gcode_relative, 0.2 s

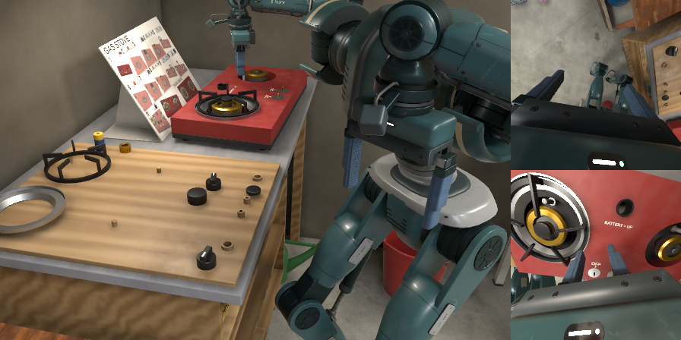R 87 -624 161, 0 -1 -100, -35 -94 1, 42. L 315 272 269, 0 0 -100, 22 -98 0, 110. Base. Camera 699 643 586, -41 -78 -48, -89 46 0

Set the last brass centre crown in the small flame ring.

T1 G91 G1 X39.8 Y27.7 Z0.9 A0.3 B0.3 C5.2 S41.6
